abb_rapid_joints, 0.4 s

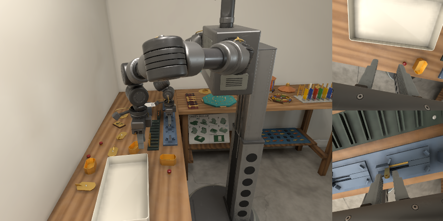R joints 71 29 -123 117 -58 -33 -7, 332 -216 69, 0 0 -100, 0 -100 0, 21. L joints 107 50 -121 121 -69 0 -22, 441 340 284, 1 0 -100, 0 -100 0, 40. Torso joints 902. Base. Camera 318 1044 762, 3 -90 -43, -100 -1 -4
T_ROB_R: MoveAbsJ [71.3,29.1,-122.6,117.2,-58.1,-33.0,-6.7], vmax, fine, tool0;
T_ROB_R: g_MoveTo 20.9;
T_ROB_L: MoveAbsJ [107.1,49.5,-120.5,120.9,-69.4,0.5,-21.6], vmax, fine, tool0;
T_ROB_L: g_MoveTo 39.8;
Set_torso [902.3];
Set_base [0.0,0.0,0.0];

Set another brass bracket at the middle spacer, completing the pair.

T_ROB_R: MoveAbsJ [72.8,29.1,-122.3,119.2,-59.7,-32.5,-4.2], vmax, fine, tool0;
T_ROB_R: g_MoveTo 21.0;
